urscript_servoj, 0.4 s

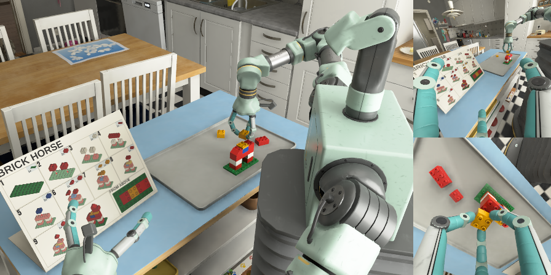R joints 39 98 -54 127 -120 89 119, 285 -471 941, 0 0 -100, 41 91 0, 31, tips 0 -23 145, 22 11 146, -21 11 146. L joints 33 39 2 93 -96 109 -155, 486 232 1116, 11 -98 -14, -91 -16 38, 142, tips 0 82 147, 71 -41 147, -71 -41 147. Torso joints 398. Base. Camera 203 729 1676, 15 -83 -54, -98 -19 1
servoj([0.6762, 1.7120, -0.9352, 2.2088, -2.0950, 1.5482, 2.0848]) # right
rq_move(199) # right
set_thumb([0.000, -0.023, 0.145]) # right
set_index([0.022, 0.011, 0.146]) # right
set_middle([-0.021, 0.011, 0.146]) # right
servoj([0.5804, 0.6769, 0.0425, 1.6260, -1.6817, 1.8983, -2.6966]) # left
rq_move(0) # left
set_thumb([0.000, 0.082, 0.147]) # left
set_index([0.071, -0.041, 0.147]) # left
set_middle([-0.071, -0.041, 0.147]) # left
set_torso([0.398])
set_base([0.000, 0.000, 0.0000])

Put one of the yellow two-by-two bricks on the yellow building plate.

servoj([0.7156, 1.7457, -1.0151, 2.2877, -2.1033, 1.5015, 2.3379]) # right
rq_move(225) # right
set_thumb([0.000, -0.019, 0.144]) # right
set_index([0.011, 0.008, 0.142]) # right
set_middle([-0.011, 0.009, 0.143]) # right
servoj([0.5822, 0.6768, 0.0417, 1.6246, -1.6822, 1.8985, -2.6959]) # left
set_base([0.000, 0.000, -0.0001])
